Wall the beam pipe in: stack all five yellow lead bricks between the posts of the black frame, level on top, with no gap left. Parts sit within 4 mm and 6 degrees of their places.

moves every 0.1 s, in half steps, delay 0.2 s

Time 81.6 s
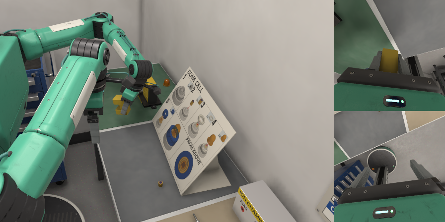C537 R457628404500600501515500401110e438596316 L466681496475597507470500404040e428620571

L525452584477532458500e395504578
L523452582475532460500e387514574
L523450580473534462500e389522562
L521450580471534463500e389522552
L521450578467532463500e399520538
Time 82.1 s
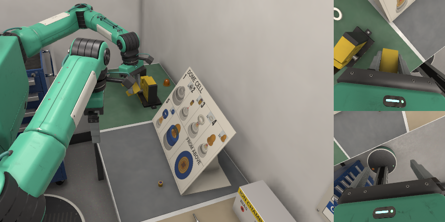C537 R457628405500600500515500401110e438596316 L474670522519597485439499420040e394622598

L521448578463532467500e413522528
L519446578463534469500e432518519
L519446580461534471500
L517450578458532473500
L515476574460530475500
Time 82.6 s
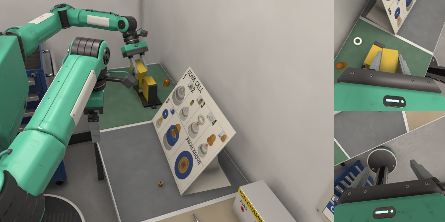C537 R457628405500600500515500401110e438596316 L480660541535580450419499441040e374627604

L511506564464526479500
L505530540476516488500
L500538514490506494500
L496522498
hold
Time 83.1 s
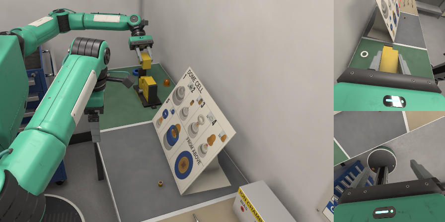C537 R457628405500600500515500401110e438596316 L484661560532550419407499463040e372634605

hold
hold
hold
hold
L496490496
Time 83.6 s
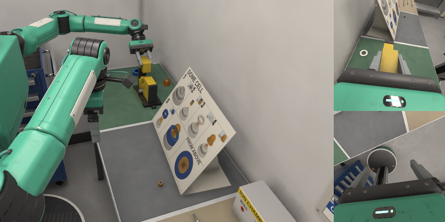C537 R457628405500600500515500401110e438596316 L484663560532550419407500464040e372635605

L496488492
hold
hold
hold
L498514498
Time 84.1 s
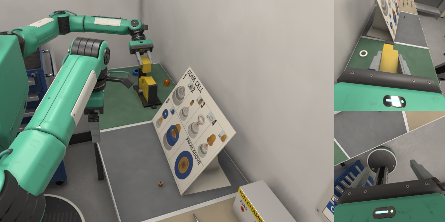C537 R457628405500600500515500401110e438596316 L484663559531550419407500464040e372635605

L498536496502500500500e508504498
L498544496
L496530500
L494514500
hold
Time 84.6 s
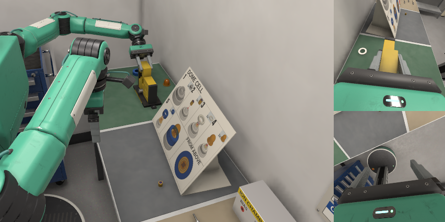C537 R457628405500600500515500401110e438596316 L484671559531550419407500464040e372636604

L496490500
hold
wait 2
L496492500
hold
L496496500
